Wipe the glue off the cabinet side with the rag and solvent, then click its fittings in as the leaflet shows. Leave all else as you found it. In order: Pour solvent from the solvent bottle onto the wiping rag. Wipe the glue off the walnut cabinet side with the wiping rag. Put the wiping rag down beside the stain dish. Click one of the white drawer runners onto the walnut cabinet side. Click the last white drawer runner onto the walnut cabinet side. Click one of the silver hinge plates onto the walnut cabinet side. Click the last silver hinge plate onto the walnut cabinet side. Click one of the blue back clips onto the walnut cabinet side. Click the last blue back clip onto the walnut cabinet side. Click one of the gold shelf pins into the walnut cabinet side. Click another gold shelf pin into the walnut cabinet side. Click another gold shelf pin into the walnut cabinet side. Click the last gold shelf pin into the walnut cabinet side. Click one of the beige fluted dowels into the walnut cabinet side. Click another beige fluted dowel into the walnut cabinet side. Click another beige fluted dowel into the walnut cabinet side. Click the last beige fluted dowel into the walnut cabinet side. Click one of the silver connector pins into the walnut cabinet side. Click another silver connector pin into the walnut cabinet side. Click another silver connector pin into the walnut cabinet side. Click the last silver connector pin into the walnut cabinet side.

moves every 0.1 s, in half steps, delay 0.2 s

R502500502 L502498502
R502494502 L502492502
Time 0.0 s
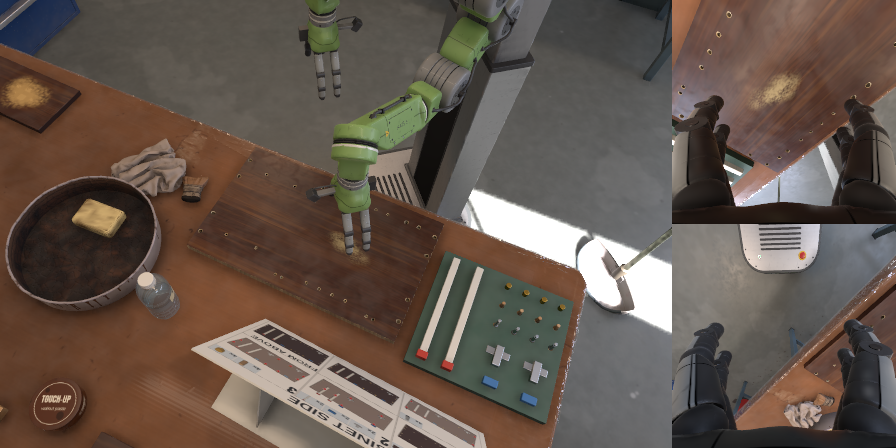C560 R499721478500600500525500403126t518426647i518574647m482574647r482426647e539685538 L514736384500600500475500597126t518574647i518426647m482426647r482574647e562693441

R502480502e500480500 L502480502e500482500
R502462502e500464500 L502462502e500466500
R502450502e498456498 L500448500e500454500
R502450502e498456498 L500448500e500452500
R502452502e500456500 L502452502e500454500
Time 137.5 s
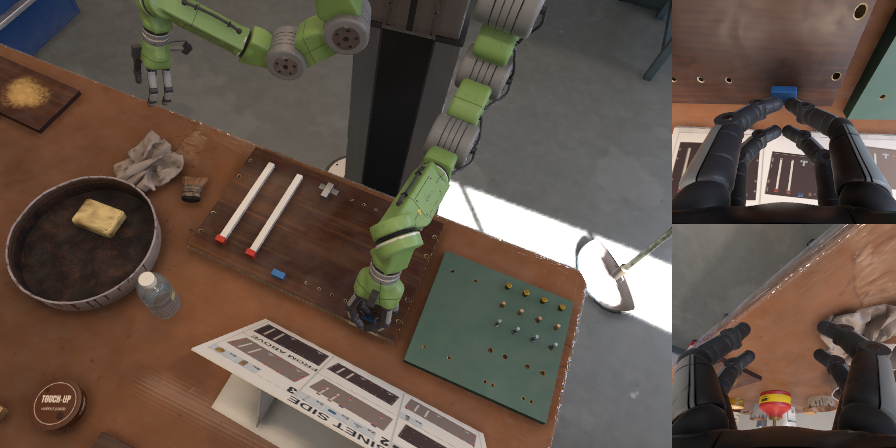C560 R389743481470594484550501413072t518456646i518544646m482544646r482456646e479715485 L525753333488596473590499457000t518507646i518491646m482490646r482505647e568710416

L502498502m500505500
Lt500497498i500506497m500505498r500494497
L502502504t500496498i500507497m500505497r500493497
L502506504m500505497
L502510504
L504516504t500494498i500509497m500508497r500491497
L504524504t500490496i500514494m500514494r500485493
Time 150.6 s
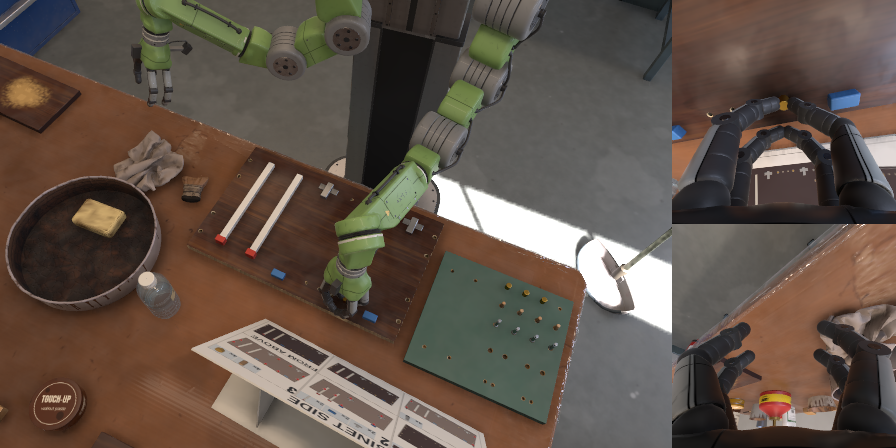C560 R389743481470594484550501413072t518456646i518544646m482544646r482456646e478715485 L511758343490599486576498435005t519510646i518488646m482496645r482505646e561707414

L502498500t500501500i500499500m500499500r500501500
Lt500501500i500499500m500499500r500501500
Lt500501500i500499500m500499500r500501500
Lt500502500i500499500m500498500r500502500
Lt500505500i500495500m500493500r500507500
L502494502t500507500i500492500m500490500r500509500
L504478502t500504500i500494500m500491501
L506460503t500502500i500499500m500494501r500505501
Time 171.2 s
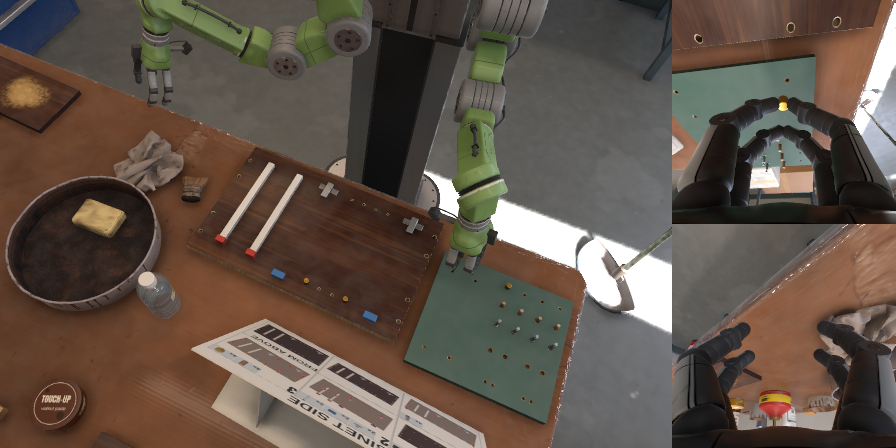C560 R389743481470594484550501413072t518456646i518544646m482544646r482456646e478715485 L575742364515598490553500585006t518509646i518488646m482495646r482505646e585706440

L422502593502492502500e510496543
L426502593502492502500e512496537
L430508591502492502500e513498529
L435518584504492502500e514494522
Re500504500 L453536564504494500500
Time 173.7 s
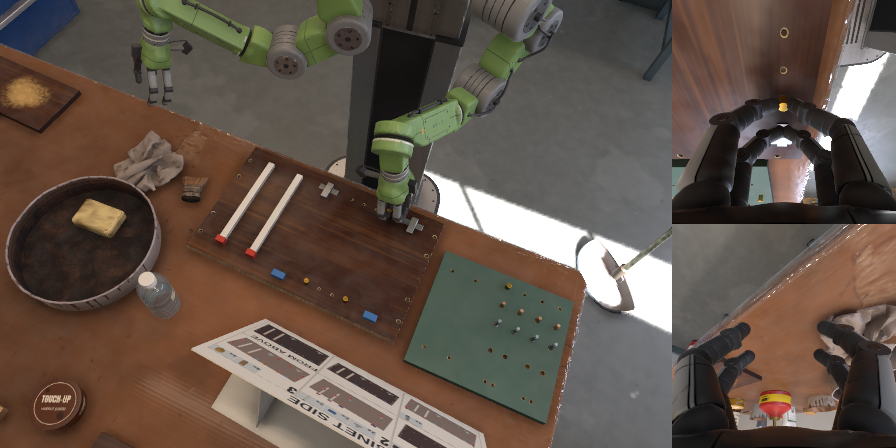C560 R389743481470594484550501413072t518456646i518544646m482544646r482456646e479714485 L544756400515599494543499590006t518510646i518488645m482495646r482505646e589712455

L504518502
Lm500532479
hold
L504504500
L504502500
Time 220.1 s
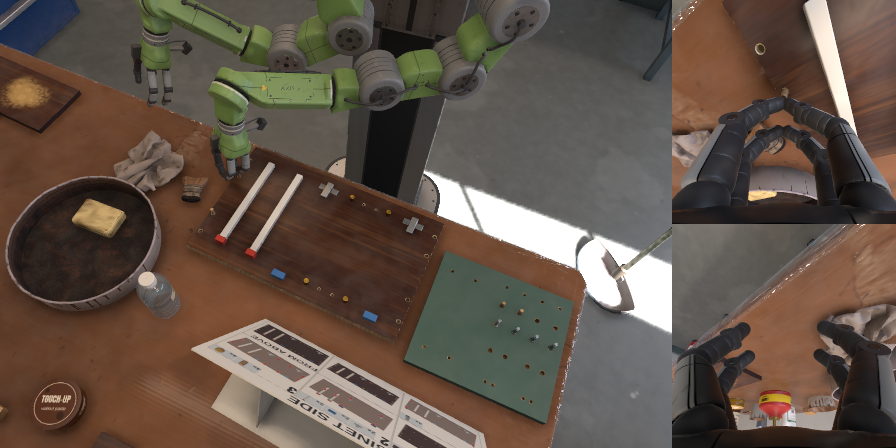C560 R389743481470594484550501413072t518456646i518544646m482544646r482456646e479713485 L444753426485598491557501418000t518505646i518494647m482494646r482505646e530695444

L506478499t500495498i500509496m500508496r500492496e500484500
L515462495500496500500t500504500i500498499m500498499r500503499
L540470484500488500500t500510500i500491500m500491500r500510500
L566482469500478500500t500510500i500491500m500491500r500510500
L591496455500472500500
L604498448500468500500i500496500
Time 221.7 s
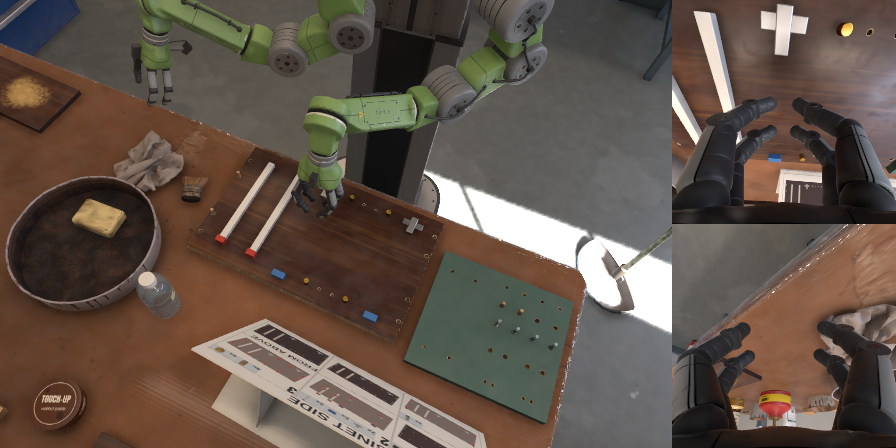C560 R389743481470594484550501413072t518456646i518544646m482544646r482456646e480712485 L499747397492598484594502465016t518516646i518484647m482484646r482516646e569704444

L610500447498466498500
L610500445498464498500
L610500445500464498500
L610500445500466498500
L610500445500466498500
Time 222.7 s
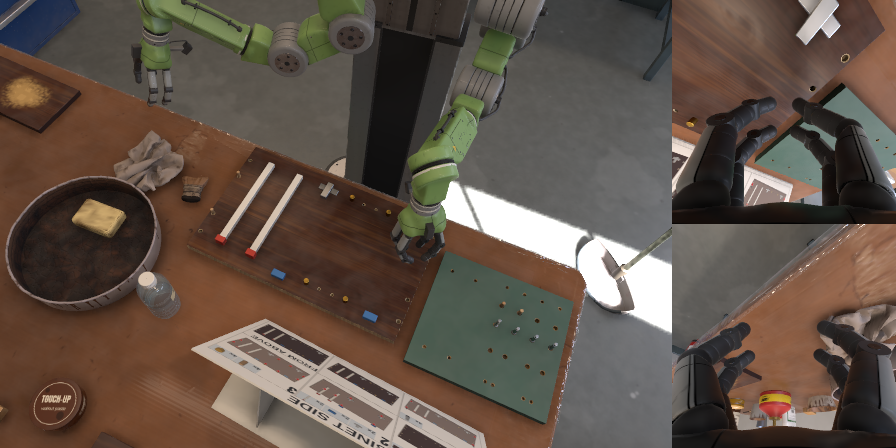C560 R389743481470594484550501413072t518456646i518544646m482544646r482456646e479712485 L554746368503599483597501524016t518516646i518484647m482484646r482516646e584704446

L608498445498466498500
L608498447498466498500
L610500447498466498500
L610498445498466498500
L608498447498466498500
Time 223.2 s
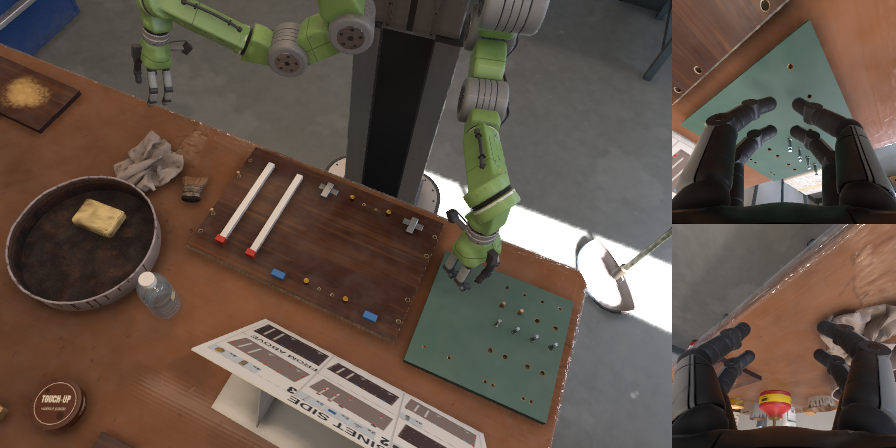C560 R389743481470594484550501413072t518456646i518544646m482544646r482456646e479712485 L581746354508599485585501552016t518516646i518484647m482484646r482516646e586703437

L600498450498468498500
L580502460500472498500
L559504472498478498500
L538512482498488500500
L525518489
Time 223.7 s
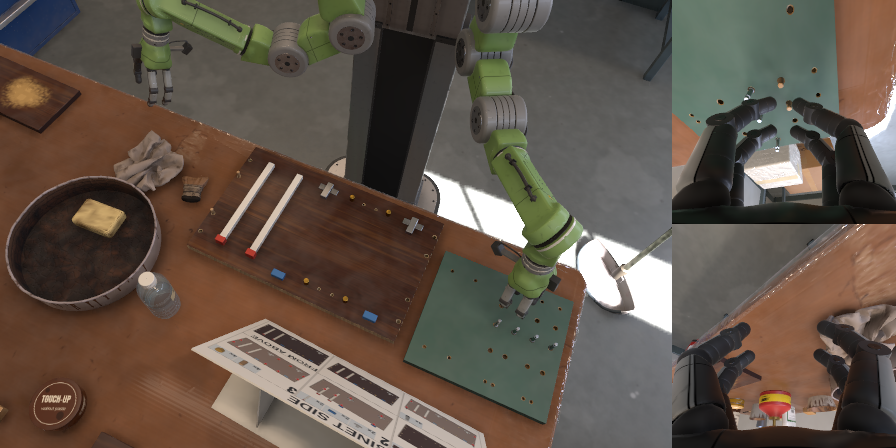C560 R389743481470594484550501413072t518456646i518544646m482544646r482456646e479712485 L605746341512599488569500572016t518516646i518484647m482484646r482516646e592700423

L515512495
hold
hold
hold
hold
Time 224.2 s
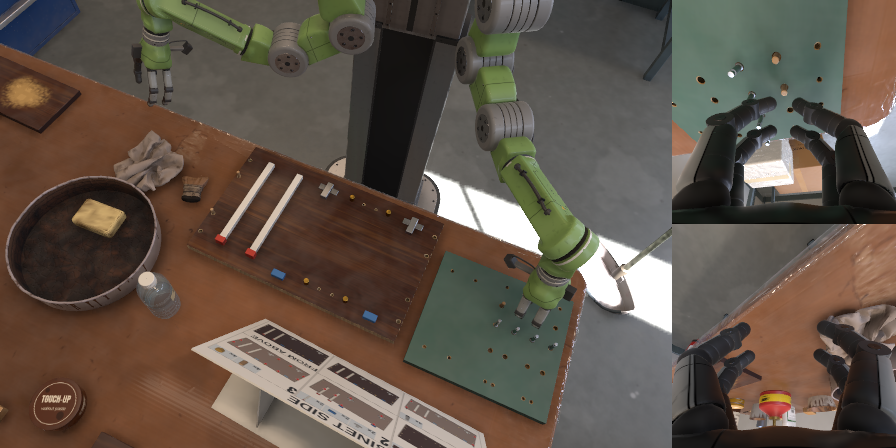C560 R389743481470594484550501413072t518456646i518544646m482544646r482456646e480712485 L612749337513599489564500577016t518516646i518484647m482484646r482516646e594701420

hold
hold
L500500502
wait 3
L500518500
L500534500
L502538502
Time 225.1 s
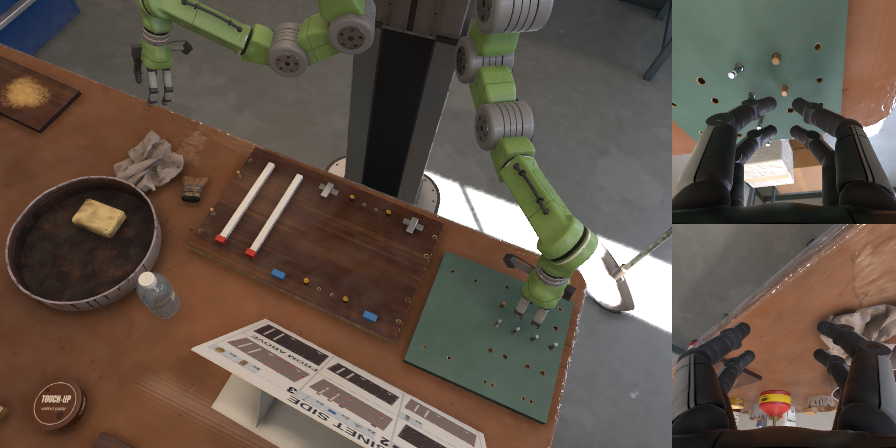C560 R389743481470594484550501413072t518456646i518544646m482544646r482456646e480712485 L612750338513599489564500577016t518516646i518484647m482484646r482516646e594701420

L502528502
L502514502
L500504502
hold
hold
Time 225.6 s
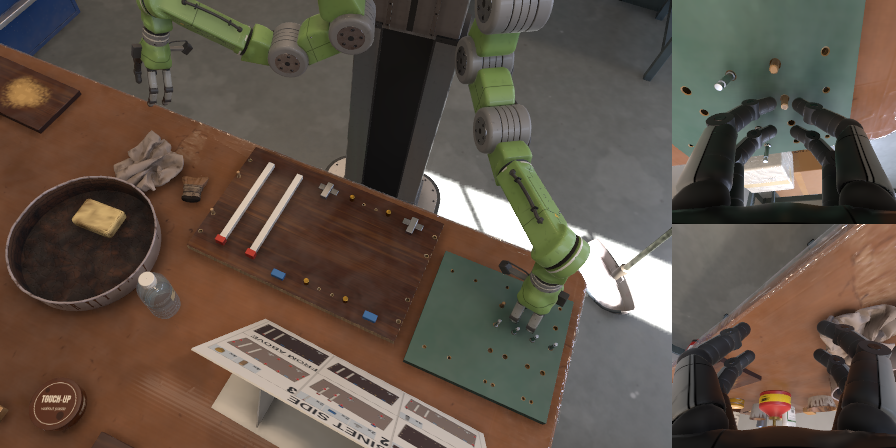C560 R389743481470594484550501413072t518456646i518544646m482544646r482456646e480712485 L612757337513599489564500577016t518516646i518484647m482484646r482516646e593704420

Lt500498500i500503500m500502500r500498500
L502498500t500496500i500505500m500504500r500495500
Lt500496500
Lt500496500i500505500m500504500r500495500
Lt500496500i500505500m500504500r500495500
Lt500496500i500505500m500504500r500495500
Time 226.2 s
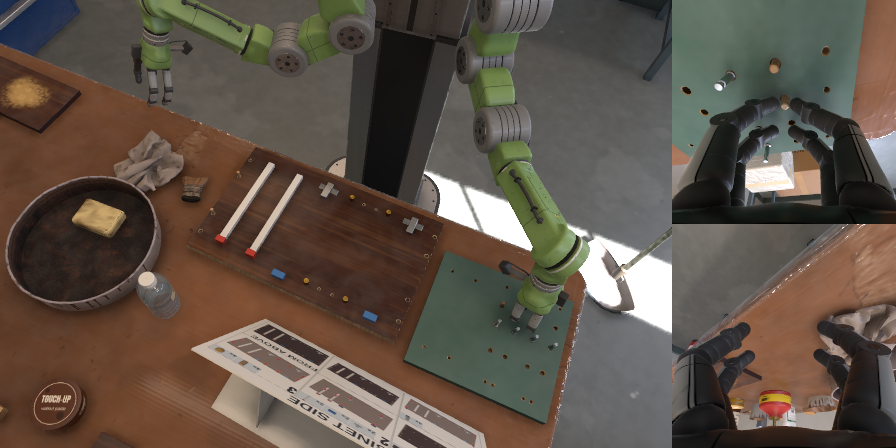C560 R389743481470594484550501413072t518456646i518544646m482544646r482456646e480712485 L612757337513599489564500577009t518513646i518488647m482487646r482512647e593704420

Lt500501500i500500499m500504500r500495500
Li500500499m500504500r500496500
Lm500504500
Lt500495498i500506498m500504498r500496497
Lt500491497i500512496m500509495r500490495
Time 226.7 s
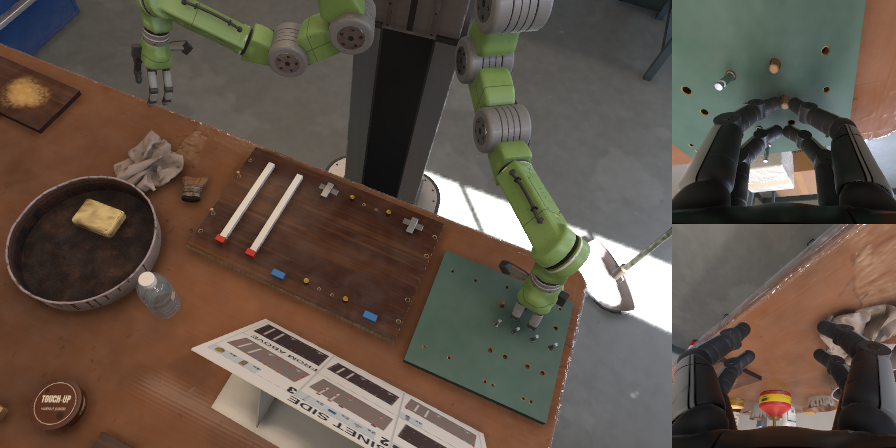C560 R389743481470594484550501413072t518456646i518544646m482544646r482456646e480712485 L612757337513599489564500577007t518512647i518489647m482492647r482506647e593704420

Lt500487495i500517493m500514492r500485492
L502496502r500485492
L502480502i500516492
L498462502
L484440502r500486493
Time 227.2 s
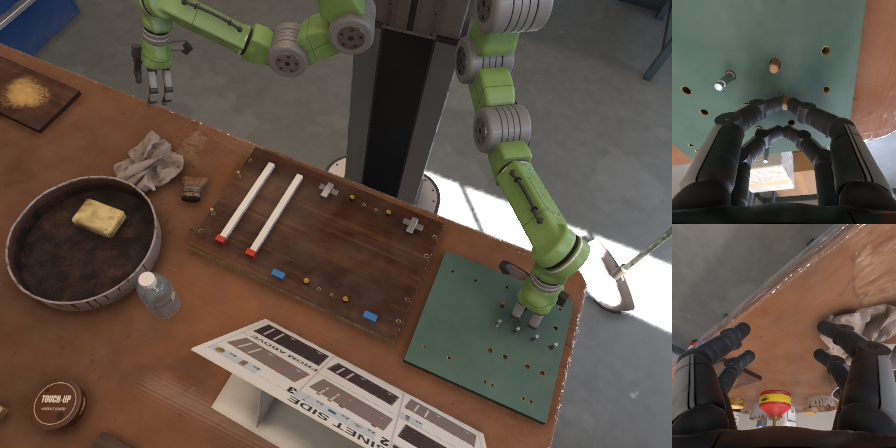C560 R389743481470594484550501413072t518456646i518544646m482544646r482456646e480712485 L612757337513599489564500577002t518510646i518491646m482494645r482505646e594704420

L463432504
L437446508
L410470511
L396488513
L394496513
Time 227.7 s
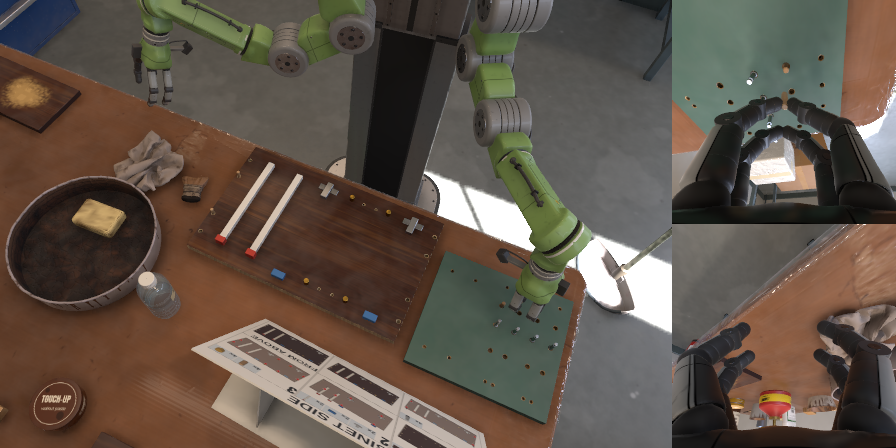C560 R389743481470594484550501413072t518456646i518544646m482544646r482456646e480712485 L605744338513598488564501577002t518510646i518491646m482494645r482505646e591698421

L394498513
L394498513502502500500
L394498513
L394500511
L398506512
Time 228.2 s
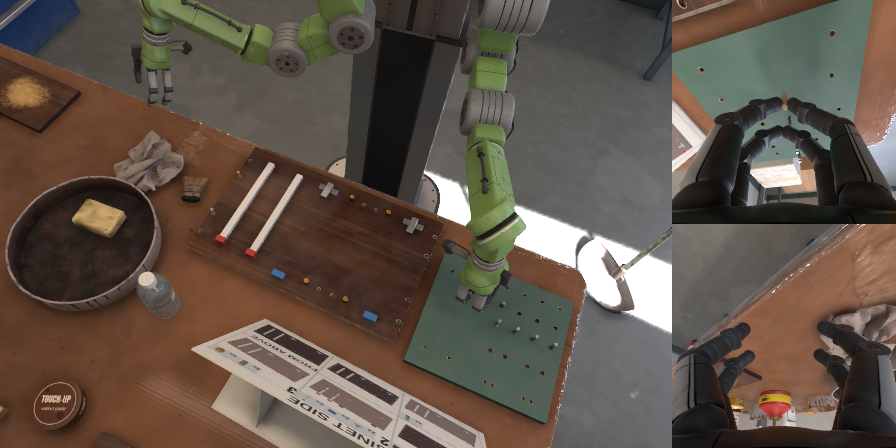C560 R389743481470594484550501413072t518456646i518544646m482544646r482456646e480712485 L581742341514598489564500577002t518510646i518491646m482494645r482505646e583696423

L406514511
L433530509
L459542506
L481542504
L496532502498502502500
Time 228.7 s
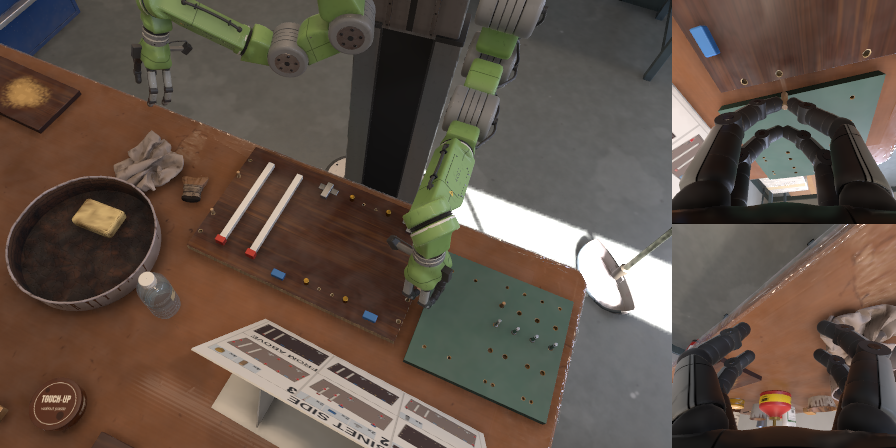C560 R389743481470594484550501413072t518456646i518544646m482544646r482456646e480712485 L554745344514598489564499577002t518510646i518491646m482494645r482505646e575694421

L502516502
hold
hold
L502502500
L502508498502500500500
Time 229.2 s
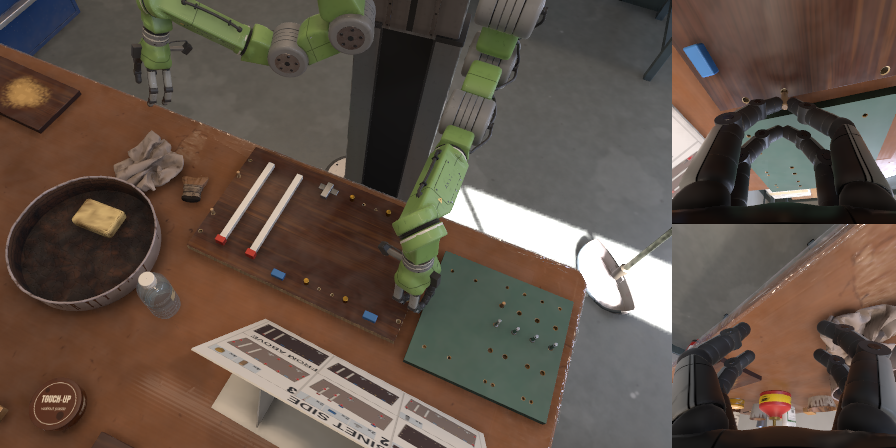C560 R389743481470594484550501413072t518456646i518544646m482544646r482456646e480712485 L551752345514598488565500576002t518510646i518491646m482494645r482505646e574697422

L502510498
L502508500
L502508502
L502508504
L502506502
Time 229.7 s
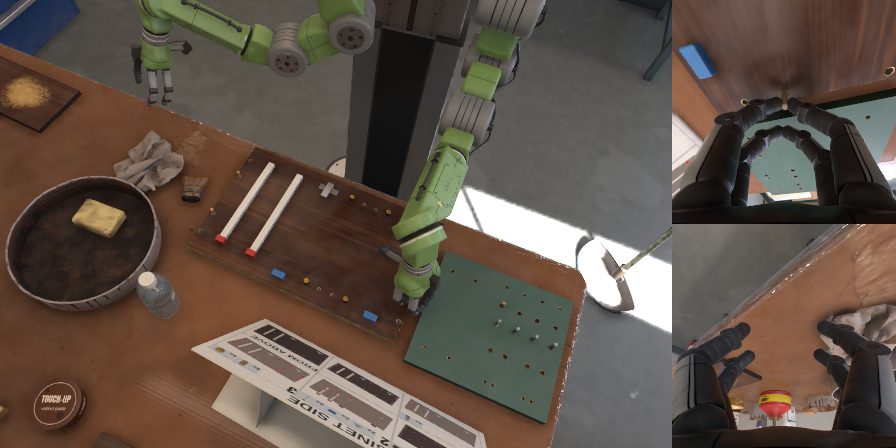C560 R389743481470594484550501413072t518456646i518544646m482544646r482456646e480712485 L551754344513599489565499576002t518510646i518491646m482494645r482505646e574698421

L502504502
hold
hold
L502500502t500495498i500508497m500507497r500493497
L500500502t501500500i500501500m500501500r500499500
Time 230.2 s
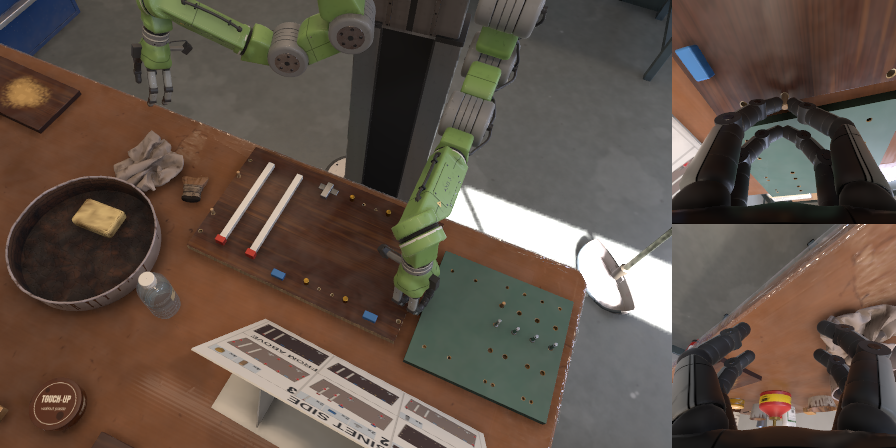C560 R389743481470594484550501413072t518456646i518544646m482544646r482456646e480712485 L551755344513599489565500576002t518510646i518491646m482494645r482505646e574698421

L500500502t500501500i500499500m500499500r500501500
Lt500501500i500499500m500499500r500501500
L502498500t500502499i500498499m500498499r500502499
L502496500t500503500i500497500m500497500r500503500
L502490500t500505500i500495500m500494500r500508500
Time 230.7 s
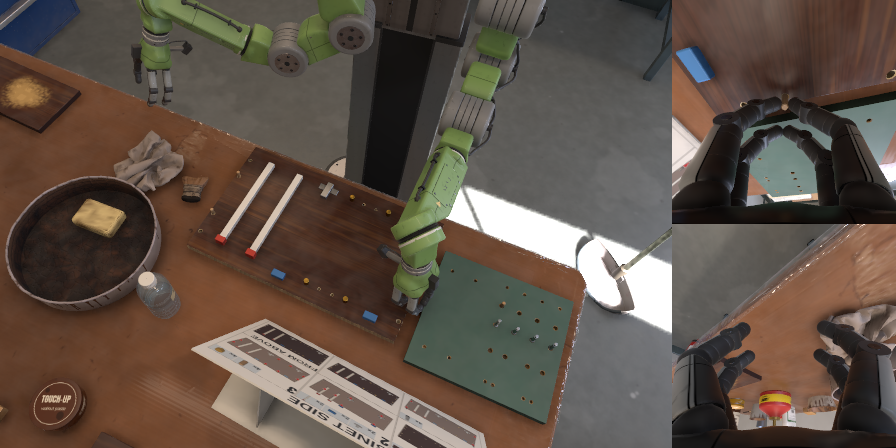C560 R389743481470594484550501413072t518456646i518544646m482544646r482456646e480712485 L551755344513599489565499576006t518512647i518489647m482492646r482507646e574698421

L504482500m500494501r500508501
L504480500t500501500
L504482500
L502488502m500498500
Lr500501500
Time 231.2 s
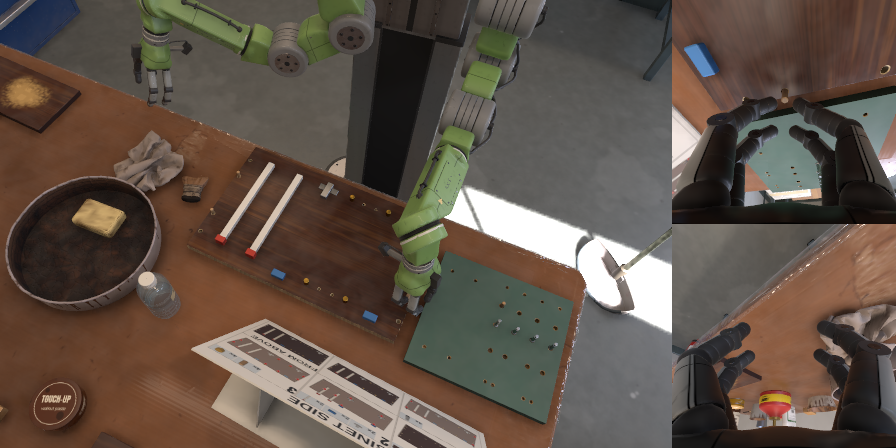C560 R389743481470594484550501413072t518456646i518544646m482544646r482456646e480712485 L551752344513599489565500576016t518516647i518484646m482485646r482515647e574697421

Lm500499500
hold
hold
hold
L504500500
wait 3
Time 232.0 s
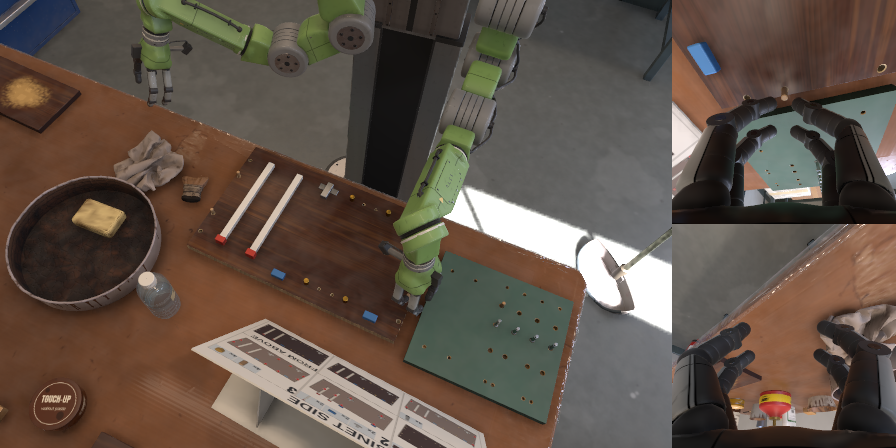C560 R389743481470594484550501413072t518456646i518544646m482544646r482456646e480712485 L551751344513599489565499576015t518516647i518484646m482484646r482516647e574696421

Lt500495500i500505500m500504500r500495500
hold
Lt500495500m500504500r500495500
Lt500495500i500505500m500504500r500495500
Lt500495500i500505500m500504500r500495500
Lt500495500i500505500m500505500r500495500
Li500505500m500505500r500495500
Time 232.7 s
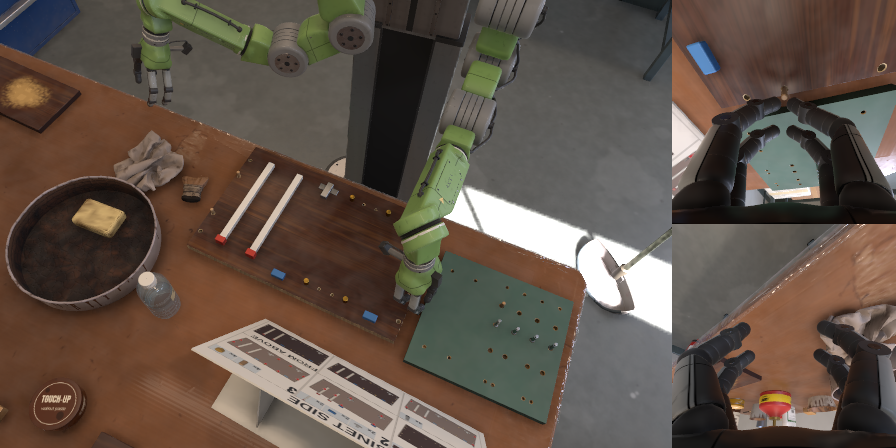C560 R389743481470594484550501413072t518456646i518544646m482544646r482456646e480712485 L551751344513599489565499576005t518510647i518489646m482488646r482511647e574696421

Lm500505500
L500500502t500497499i500505498m500503499r500496498
L500502502t500494498i500507497m500506498r500493497
L500504502m500505497
L500508502
